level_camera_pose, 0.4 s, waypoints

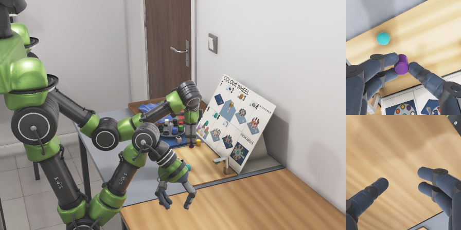R -6 830 1222, 8 100 4, -94 7 32, 40, tips 0 -29 145, 12 27 146, -12 28 147. L 56 855 1695, 0 100 0, 14 0 99, 11, tips 0 14 146, 12 -14 147, -12 -13 147. Base. Camera 972, -1 40 92, 100 2 0
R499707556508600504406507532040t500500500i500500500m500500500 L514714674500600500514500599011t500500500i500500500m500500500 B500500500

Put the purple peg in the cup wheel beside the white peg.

R498707556508600504406507532039i500499500 L497714711500600501509499600000t500494498i500504499m500504499
